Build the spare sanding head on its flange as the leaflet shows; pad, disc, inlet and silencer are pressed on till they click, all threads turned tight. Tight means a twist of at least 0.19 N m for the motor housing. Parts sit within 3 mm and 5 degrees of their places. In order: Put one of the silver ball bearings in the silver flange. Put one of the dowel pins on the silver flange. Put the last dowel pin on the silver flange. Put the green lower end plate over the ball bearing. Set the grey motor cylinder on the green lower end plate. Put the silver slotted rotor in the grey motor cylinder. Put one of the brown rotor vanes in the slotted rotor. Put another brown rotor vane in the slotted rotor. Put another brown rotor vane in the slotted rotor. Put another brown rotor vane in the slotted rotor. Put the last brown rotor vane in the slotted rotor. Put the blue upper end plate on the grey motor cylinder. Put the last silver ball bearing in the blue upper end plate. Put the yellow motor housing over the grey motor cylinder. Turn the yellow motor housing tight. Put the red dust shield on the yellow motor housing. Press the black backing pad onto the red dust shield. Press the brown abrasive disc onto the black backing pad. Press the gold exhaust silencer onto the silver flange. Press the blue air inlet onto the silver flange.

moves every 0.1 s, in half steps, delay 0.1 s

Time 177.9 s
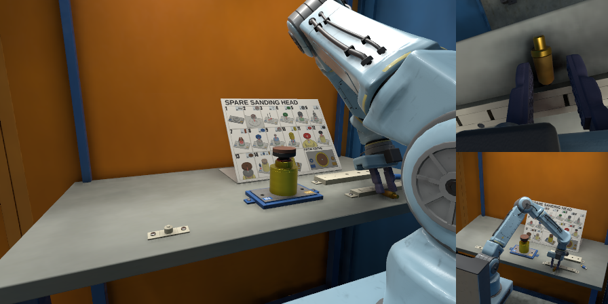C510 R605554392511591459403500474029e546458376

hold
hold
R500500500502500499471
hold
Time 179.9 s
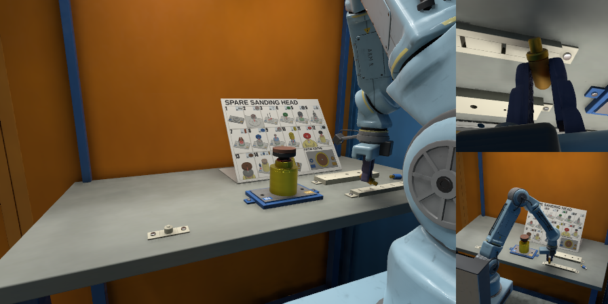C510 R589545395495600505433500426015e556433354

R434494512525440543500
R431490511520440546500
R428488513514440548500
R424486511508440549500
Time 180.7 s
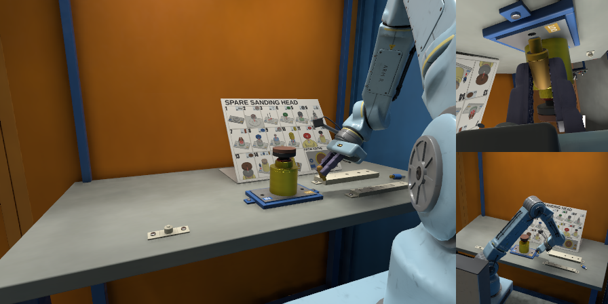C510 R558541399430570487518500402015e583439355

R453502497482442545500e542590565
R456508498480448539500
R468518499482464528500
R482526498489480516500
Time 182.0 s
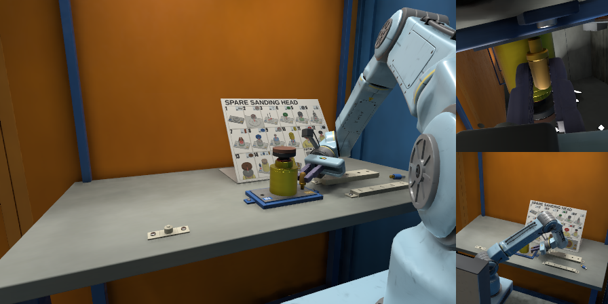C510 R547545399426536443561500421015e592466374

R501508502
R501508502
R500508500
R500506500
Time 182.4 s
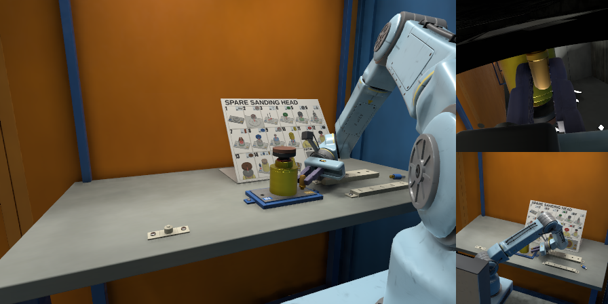C510 R547547399426536443561500421015e592467375

hold
hold
hold
R499508498
R499514498
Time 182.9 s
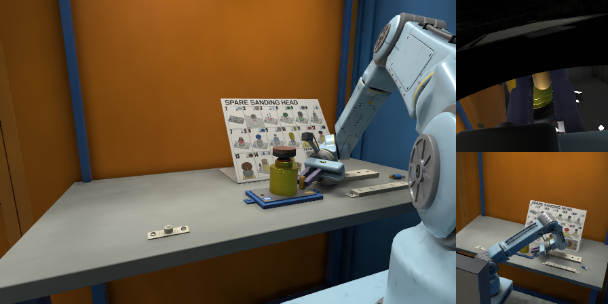C510 R547548399426536443561500421015e592468375

R500512500
hold
R500504500
R500500500
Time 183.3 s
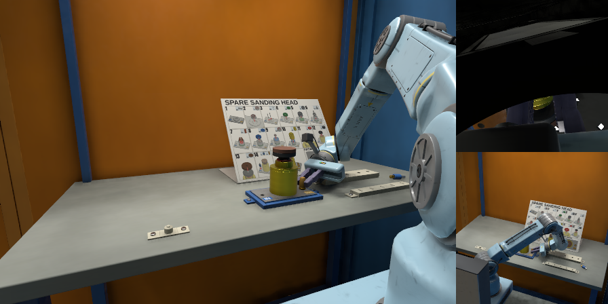C510 R547548399426535443561500421015e592469375

R500498500
hold
hold
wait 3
R500500500500500500515
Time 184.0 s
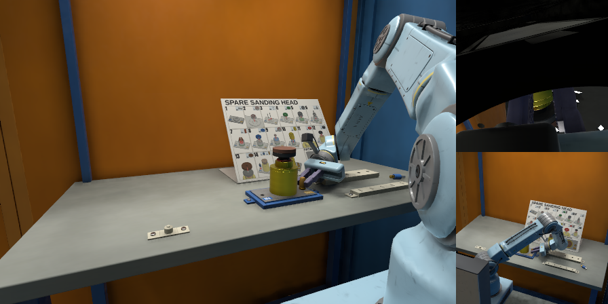C510 R547548399426536443561500421015e592468375

hold
hold
R500500500
hold
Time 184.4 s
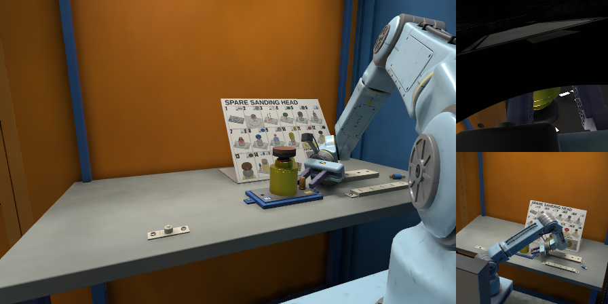C510 R547548399426536443561500421030e592468375

hold
R503498505
R520490516
R541484526502498499500
R557486525507484493500
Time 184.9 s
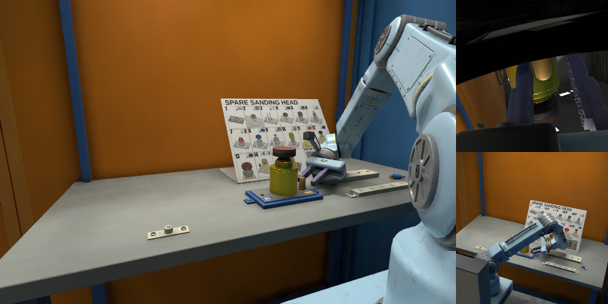C510 R550547401426536443561500421030e593468375

R566492517514468484500
R576498508524454478500
R585504500531444475500
R589506497537440476500
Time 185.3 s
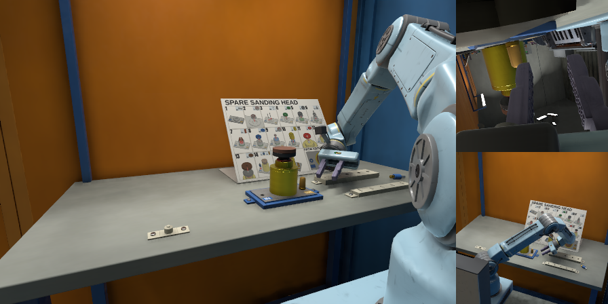C510 R566546404449553433580501440030e594468375

R587506498539440479500
R587504501541438483500
R581500507543438489500
R576496515543438493500e512452459
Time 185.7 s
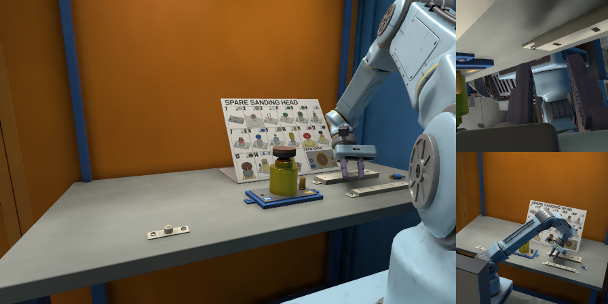C510 R585547404488578438598501481030e591460371

R571492521542438499500
R565490527542438506500
R562488529543438511500
R560490530542440513500
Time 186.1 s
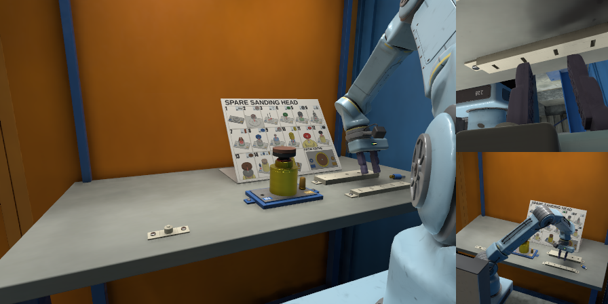C510 R600545410509594466596501528030e595451362

R557492532540440517500
R558496531537440524500
R560500530535440528500
R563506528530442531500e603550450
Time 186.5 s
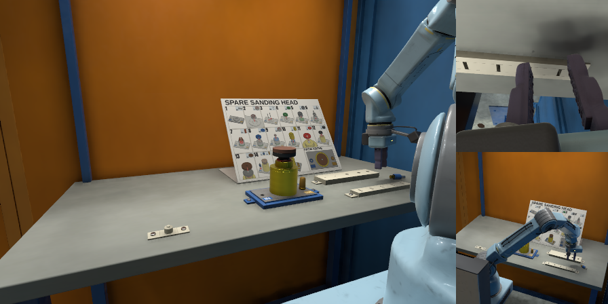C510 R613544416502600497574501568030e607448350

R562510526526444533500e612578456
R564514525522448534500e600594466
R562514522517452534500
R554514520513454535500
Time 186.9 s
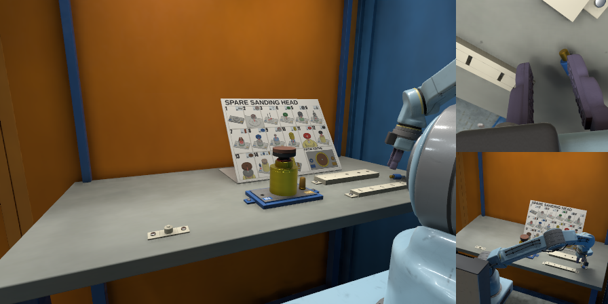C510 R627546422476596511540500592030e629463342

R538514514508454535500
R522512508506458532500
R509506503505476518500
hold
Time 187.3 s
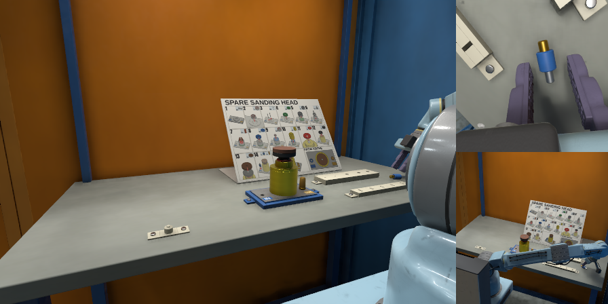C510 R634548425451587505509500600030e636483346

hold
hold
R501516502
R499528503499500498500
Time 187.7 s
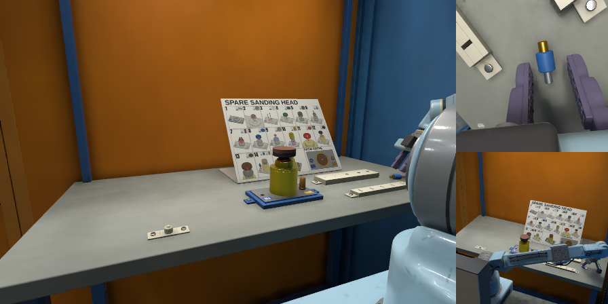C510 R634548425450587505508499600030e636484346

R499532503
R498526501
R501516502
hold
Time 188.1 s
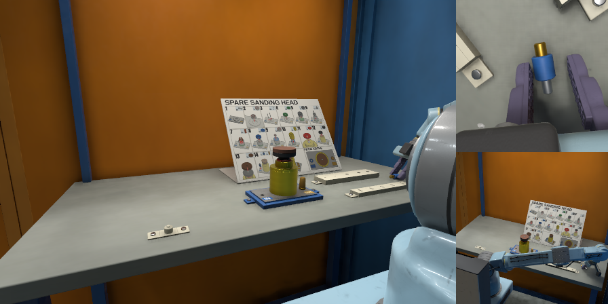C510 R634555425451587504508500600030e637487348

hold
R498500501500500500470
hold
R500500500
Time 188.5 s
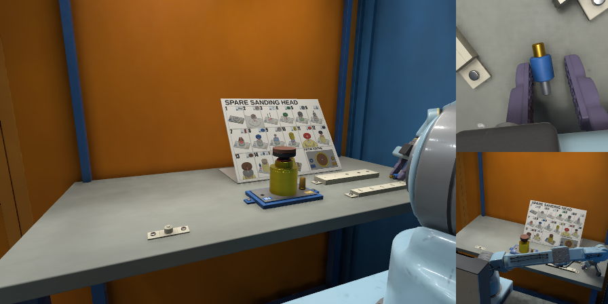C510 R634555426451587504508500600023e636488348

hold
hold
hold
hold
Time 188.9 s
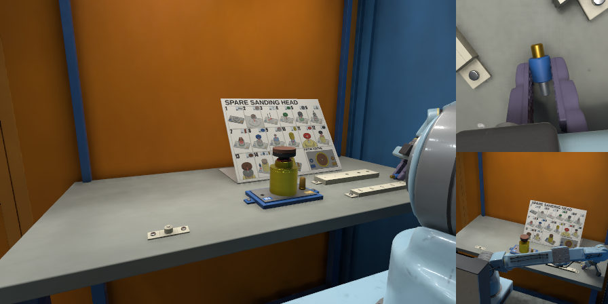C510 R634555426451587504508500600016e636488348

hold
R497472499
R492446498
R471436492498500494500
R446446487499500487500e486430475
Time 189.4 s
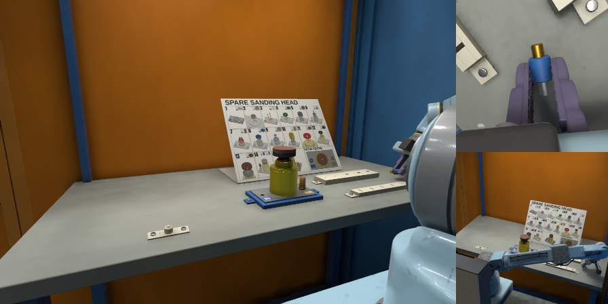C510 R633549425451587504508500600016e636484347

R421466482498498478500e479422475
R408490479499498472500
R402504480499496472500
R399506480499496472500
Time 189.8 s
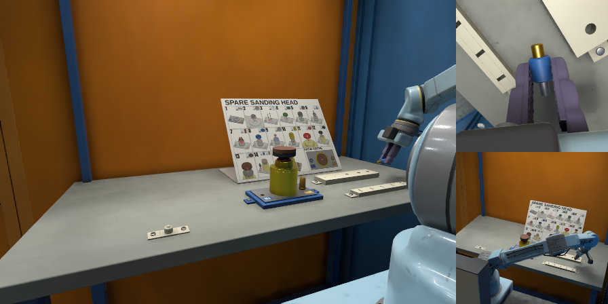C510 R617542422465594503507500600016e631467343

R401502483498498471500
R400500486498498468500e420438528
R398496490498498463500e407442534
R400494493498498463500
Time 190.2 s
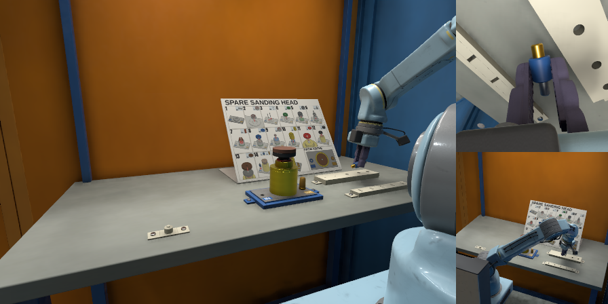C510 R595543418487599501505500600016e616453347

R397492495498498463500
R401490495499498465500
R401488495500498464500
R400490496499498462500e391488537
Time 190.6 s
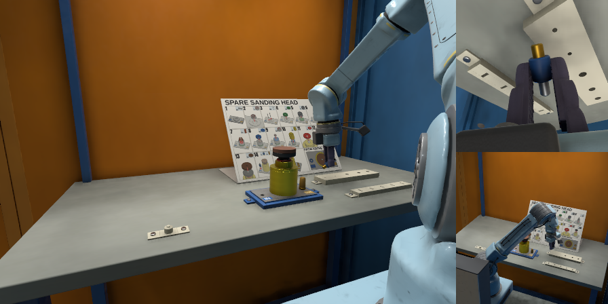C510 R573541416515599499504500600016e592443356

R400490496498498463500e392502536
R400490496499498465500e389508534
R397488495500496464500e386514531
R399488494499496462500
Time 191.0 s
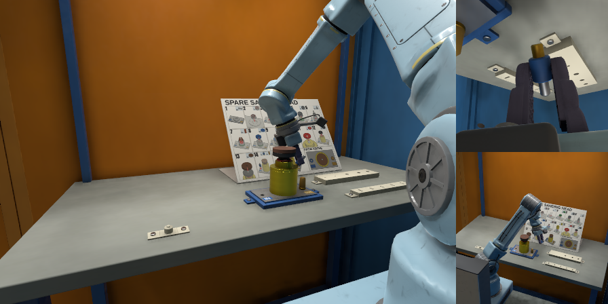C510 R550539415542591499502500600016e568442363

R401488488498498463500
R410486479499498465500
R426484460500498464500
R445486440500498464500
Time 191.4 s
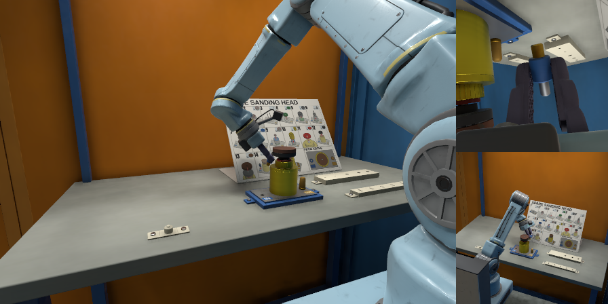C510 R529536412565576500500500600016e542447367

R470486417500496464500e437496476
R493494404500498467500
R502524415499498477500
R503554434499498484500
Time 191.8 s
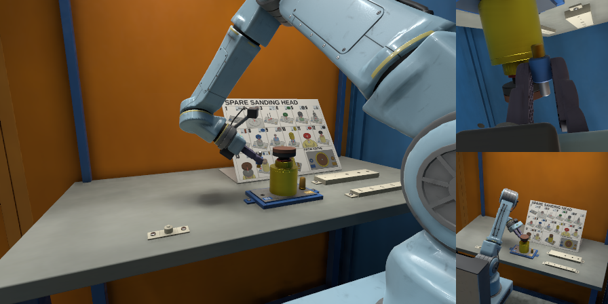C510 R522533395583556502498499600016e527446362

R504560462499500491500
R502550484
R501528497
R500508500
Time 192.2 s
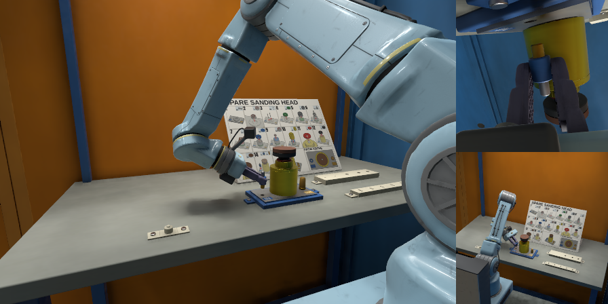C510 R522545386587549503497499600016e522453366

R500500500500500500500
hold
R500502500
R502504499
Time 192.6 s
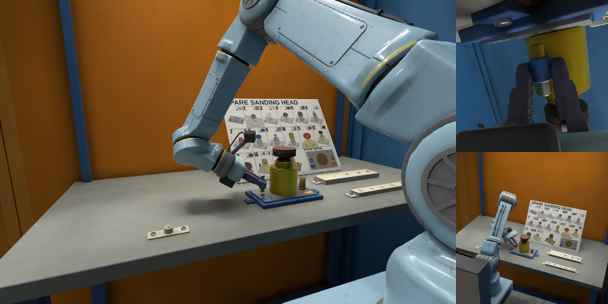C510 R522546386587549503497500600016e521454366

R500508500
R500510500499500498500
R500510500
R500510500
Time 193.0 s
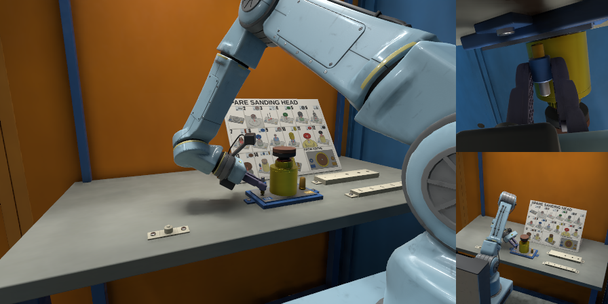C510 R522547386587549502497500600016e521455367

R499510498
R500510500
R501508502
hold
